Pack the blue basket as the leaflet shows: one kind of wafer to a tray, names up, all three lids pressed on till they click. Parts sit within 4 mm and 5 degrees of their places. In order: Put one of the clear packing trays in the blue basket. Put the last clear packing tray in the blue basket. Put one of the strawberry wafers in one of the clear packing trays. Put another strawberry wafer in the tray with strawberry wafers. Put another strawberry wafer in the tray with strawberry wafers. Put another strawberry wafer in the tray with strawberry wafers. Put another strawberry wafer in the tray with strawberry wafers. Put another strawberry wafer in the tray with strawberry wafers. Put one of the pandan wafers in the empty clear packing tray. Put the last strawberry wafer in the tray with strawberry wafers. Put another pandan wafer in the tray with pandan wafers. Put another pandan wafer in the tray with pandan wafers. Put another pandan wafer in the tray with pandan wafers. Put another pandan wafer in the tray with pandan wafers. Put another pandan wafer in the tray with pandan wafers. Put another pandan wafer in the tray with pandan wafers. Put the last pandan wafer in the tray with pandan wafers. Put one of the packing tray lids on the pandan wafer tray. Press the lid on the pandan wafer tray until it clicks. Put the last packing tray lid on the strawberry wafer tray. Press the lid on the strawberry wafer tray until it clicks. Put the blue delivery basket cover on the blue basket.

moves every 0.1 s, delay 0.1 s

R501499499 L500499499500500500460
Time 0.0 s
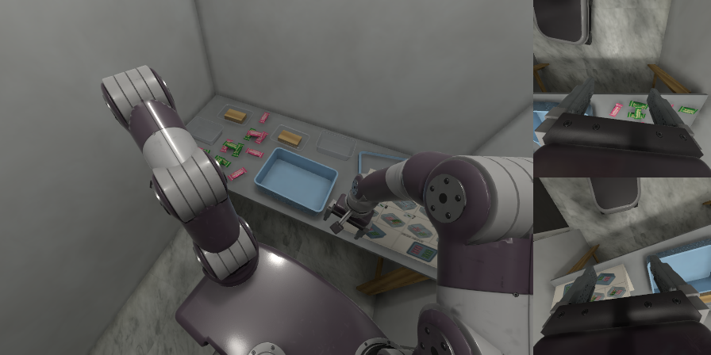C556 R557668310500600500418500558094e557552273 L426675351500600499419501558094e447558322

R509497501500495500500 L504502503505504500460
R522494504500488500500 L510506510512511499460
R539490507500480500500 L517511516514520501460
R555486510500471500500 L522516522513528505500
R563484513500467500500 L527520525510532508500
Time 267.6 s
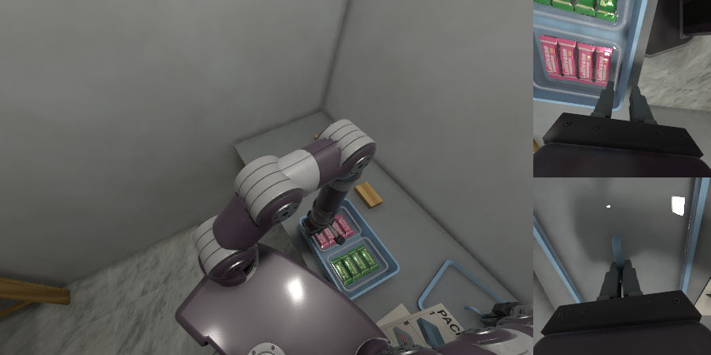C556 R687728250500600499424500435011e629634239 L545706320500600500410500457029e536579315

L514501508
Re499502500 L513501506e512502505
L512501505
L512500505
L513500506
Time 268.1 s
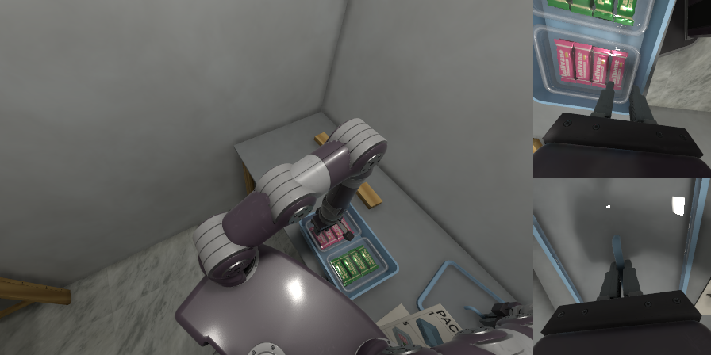C556 R686729250500600499424500435011e629634239 L552707323500600499410500457029e541581317

L521502511
L531504515
L530507514
L521511510
L512514506
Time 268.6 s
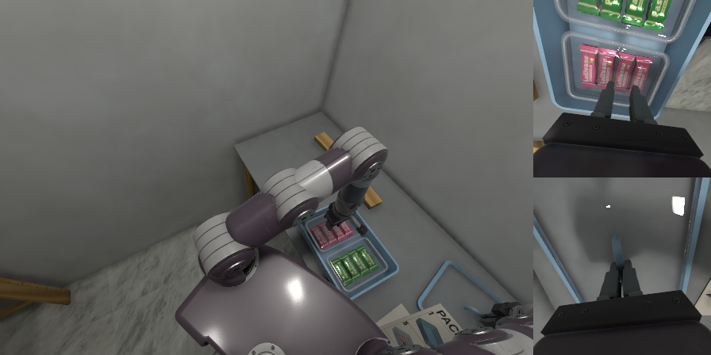C556 R686729250500600499424500435011e629634239 L566712330499600500410499457029e544589317

L506516502
L502516501
L499515500
L499509500
L499503500
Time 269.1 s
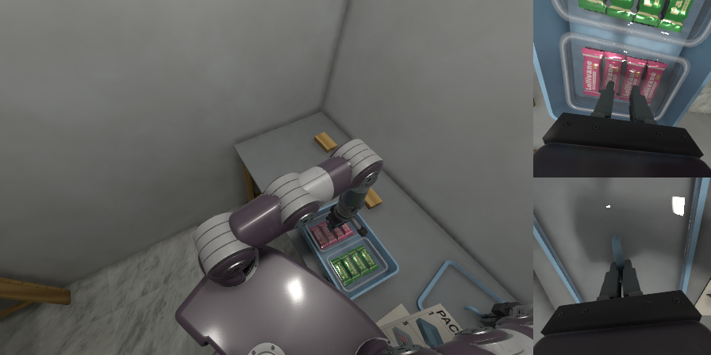C556 R686729250500600499424500435011e629634239 L567720330500600500410500457029e545597318

hold
hold
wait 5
L499500500
L499501500
hold
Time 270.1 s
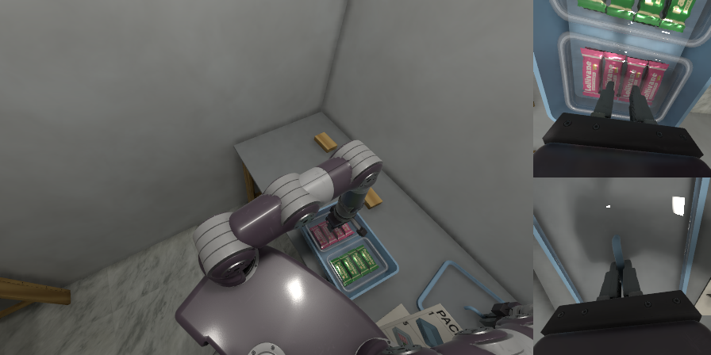C556 R686729250500600499424500435011e629634239 L567720330500600500410500457029e545597318

L499500499
L499500499
L499500500
L499501500
hold
L499499500
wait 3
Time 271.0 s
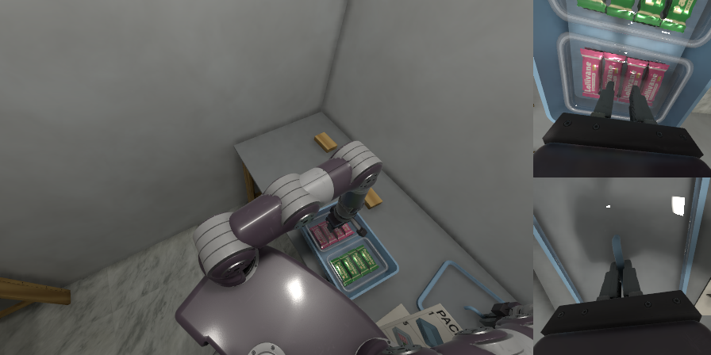C556 R686729250500600499424500435011e629634239 L567720330500600500410500457029e546597318

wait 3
L499500499
L500501498
L500501498
hold
L499501499
hold
hold
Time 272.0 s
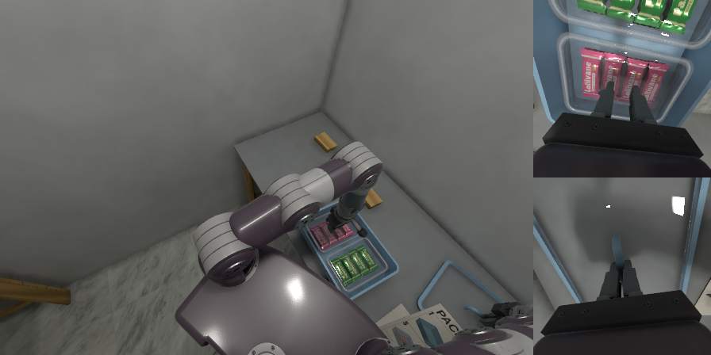C556 R686729250500600499424500435011e629634239 L567720330500600500410500457029e546598318

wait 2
R499485500 L499490499
R499470500 L499477500
R498454500 L498461505500503499500
R496446501 L496449511500507500500
R493444506 L496442522500514500500
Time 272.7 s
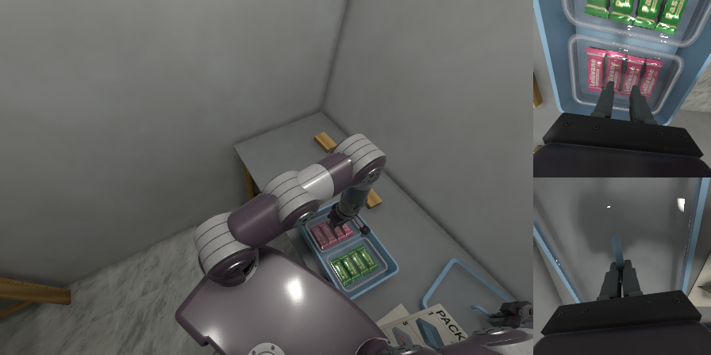C556 R686715250501600500424500435011e631612240 L567708331501600500408501460029e541583317

R488451513 L495442532500520500500
R479468526500502500500 L495442537500522501500
R469486539 L495442538500523501500
R465496545500502501500 L496442537500523501500
R465498546500503501500 L495443535500522501500
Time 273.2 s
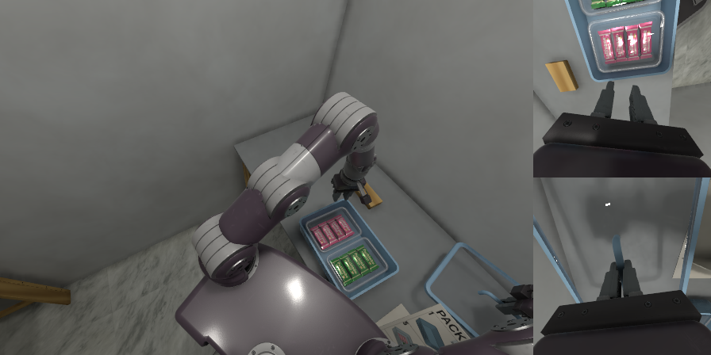C556 R674699266501600499422500437011e625593249 L565673351501600500400501501029e528565321

R466499546 L496453529501518501500
R466499547501502500500 L496466521501513500500
R466499547501502500500 L497482511500507500500
R466499546501502500500
R464499546501502500500
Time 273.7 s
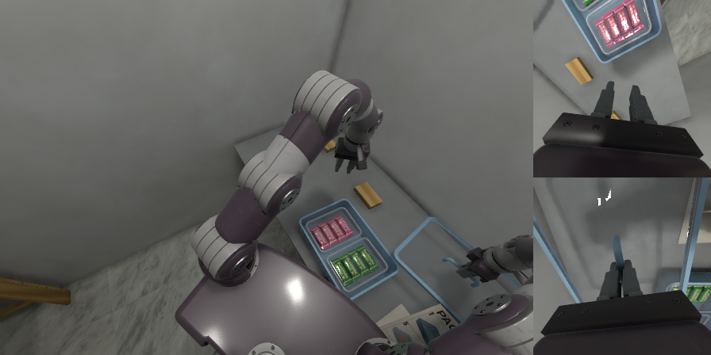C556 R655699291501600499419500441011e616590265 L565658360501600500402501522029e523560321

R463499545501502500500
R462498544500503501500 L498499500
R459499542500503501500
R456499537501502500500
R452499531501502500500
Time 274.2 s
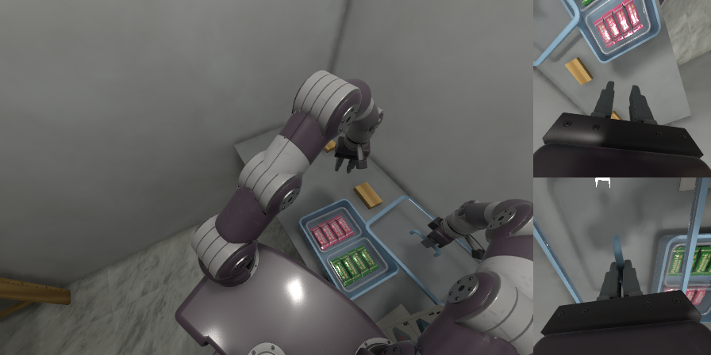C556 R634699314501600499416500445011e603589279 L565658360501600500402501522029e522560321

R448499523501503500500 L499499499
R445499515501504501500
R444498504500503501500
R442499495500503501500
R443499489500504501500
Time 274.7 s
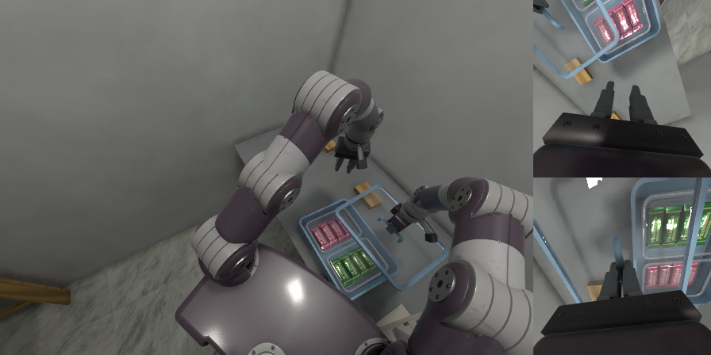C556 R604699319501600499413500450011e587583286 L565658360501600500402501522029e523560321

R443499486500504501500
R444500485500503501500
R448503486500503501500
R463512490
R481519495500501501500
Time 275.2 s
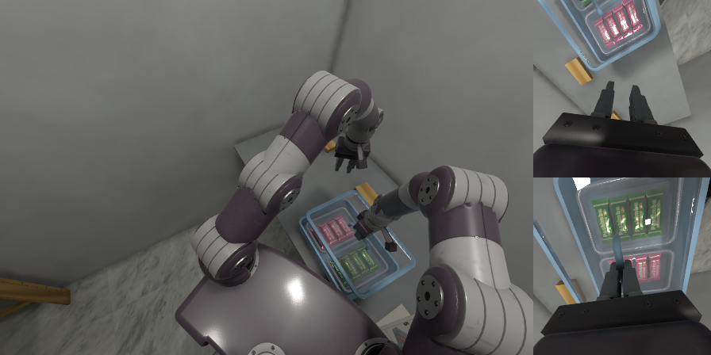C556 R578702312500600499410500456011e572579289 L565658360501600500402501522029e523560321

R493514498
hold
R499499499500500500500
hold
R500499499
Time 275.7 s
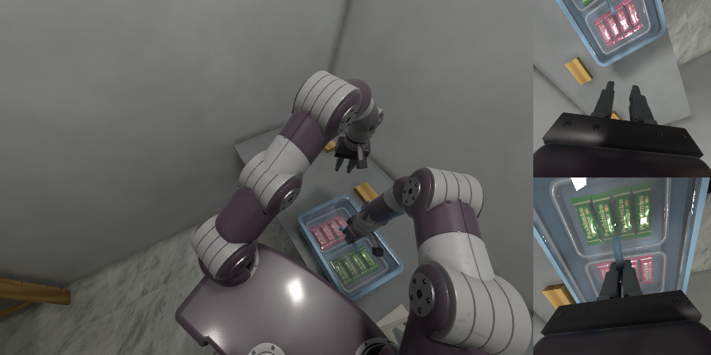C556 R576705312500600499410499457011e570582290 L565658360501600500402501522029e523560321

hold
hold
hold
R499499499
hold
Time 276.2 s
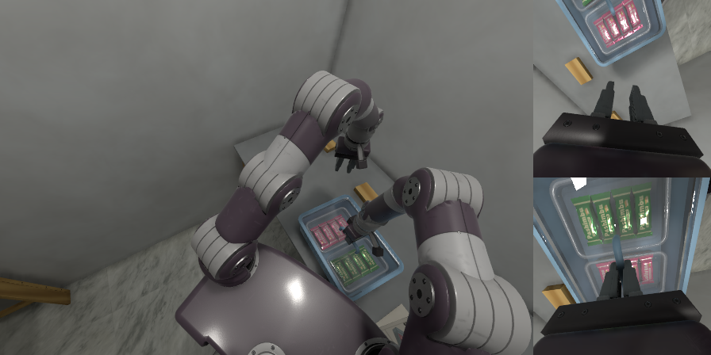C556 R576706312500600499410499457011e571582290 L565658360501600500402501522029e523560321

hold
R500499498 L500498498
hold
L500499498
hold
hold
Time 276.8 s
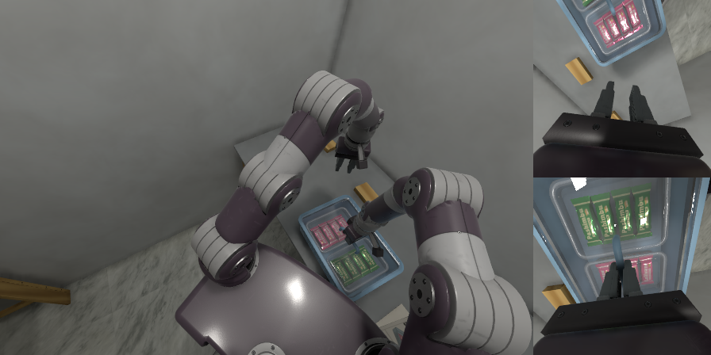C556 R576706312500600499410499457011e571582290 L565658360501600500402501522029e523560321

R501503498 Le499505499
R502507497499501500500
R501507497
R500506499500500500500
R500506499
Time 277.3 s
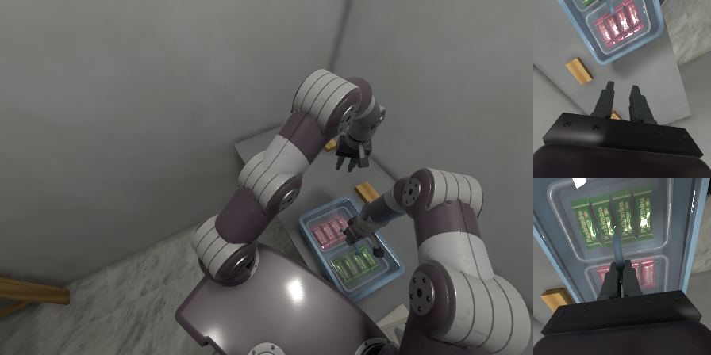C556 R576708311500600498410499457011e571584290 L565656360501600500402501522029e523559321

R500505499
hold
hold
hold
R500503499
R500505499
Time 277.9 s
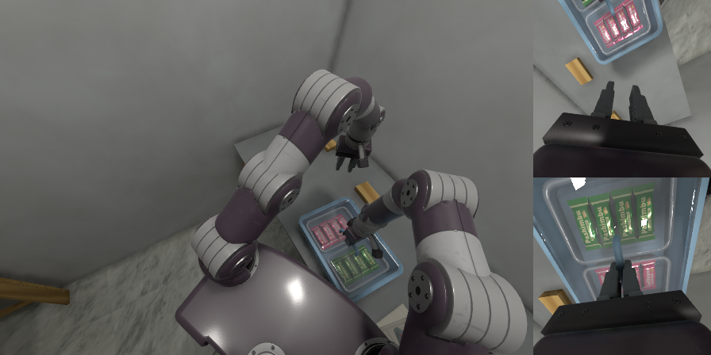C556 R577709311500600498410499457011e572585291 L565657360501600500402501522029e523560321

hold
hold
R500504498
hold
hold
R500502498
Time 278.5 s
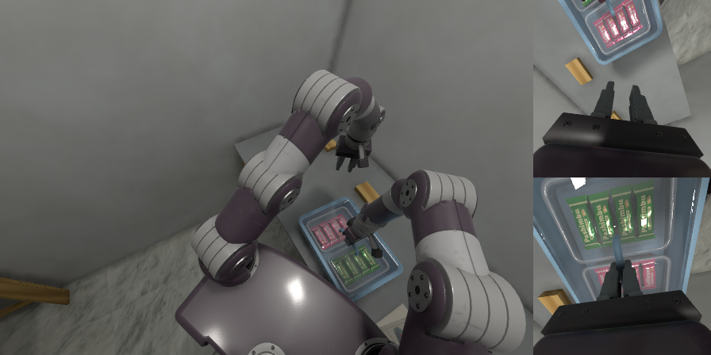C556 R577709311500600498410499457011e572586291 L565657360501600500402501522029e523560321

R500500498500500500529
R500499498
hold
hold
R500498499
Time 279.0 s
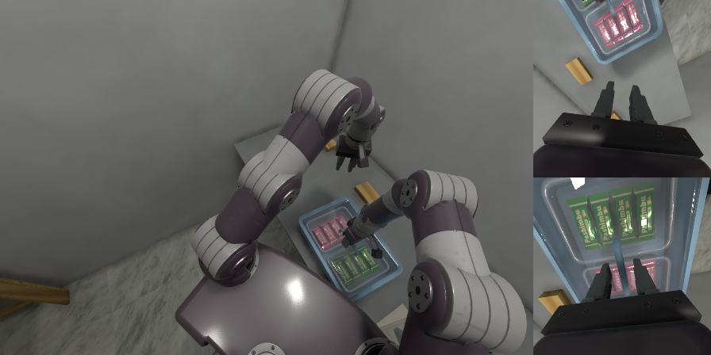C556 R576709311500600498410499457040e571585291 L565656360501600500402501522029e522559321

R500495499
R500489499
R499476499
R499463500
R499461499
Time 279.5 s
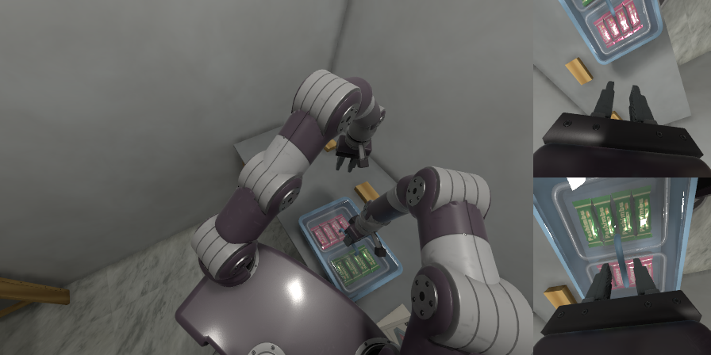C556 R577697311500600499410499457040e571577287 L565657360501600500402501522029e523559320

R500466499
R500479500
hold
hold
hold
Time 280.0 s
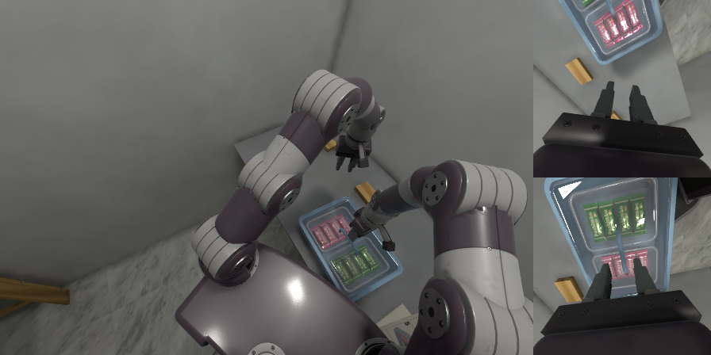C556 R577690311499600498410499457040e570569284 L565657360501600500402501522029e523560321

hold
hold
hold
hold
R500499499
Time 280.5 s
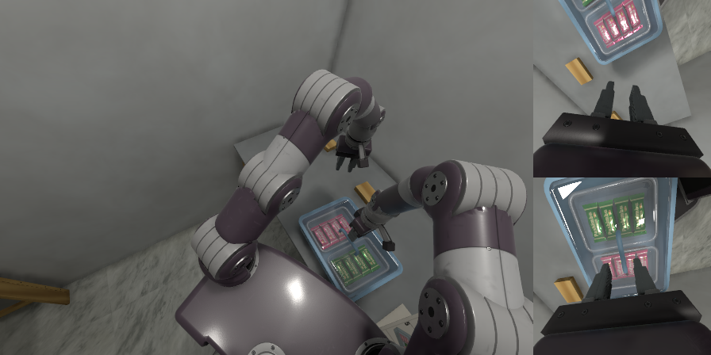C556 R577690311499600498410499457040e570569284 L565657360501600500402501522029e523560321

hold
hold
hold
hold
hold
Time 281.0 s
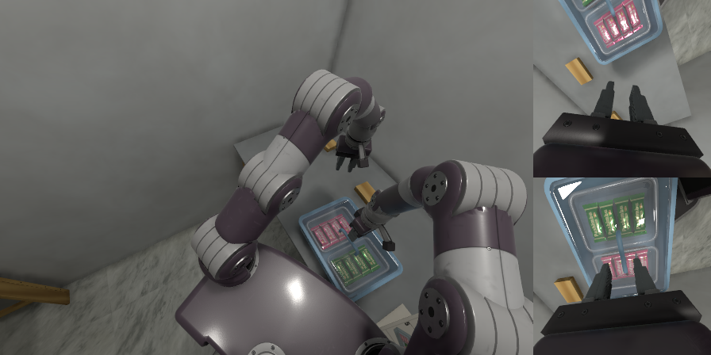C556 R577690311499600498410499457040e570569284 L565657360501600500402501522029e523560321

done
